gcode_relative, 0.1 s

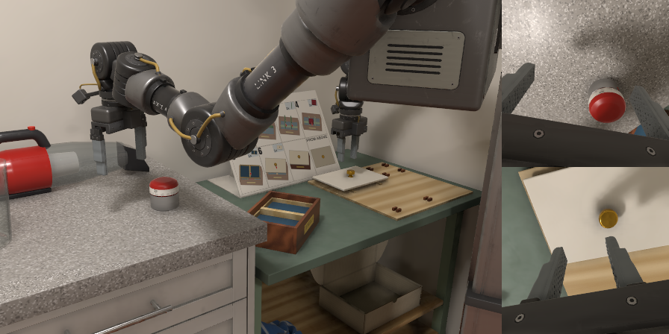R 345 -602 884, 0 0 -100, -44 -90 0, 46. L 625 97 1019, 0 0 -100, 0 -100 0, 110. Base. Camera -72 866 1339, 43 -84 -31, -89 -46 1

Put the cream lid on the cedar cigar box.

T1 G91 G1 X-1.0 Y-9.1 Z-9.3
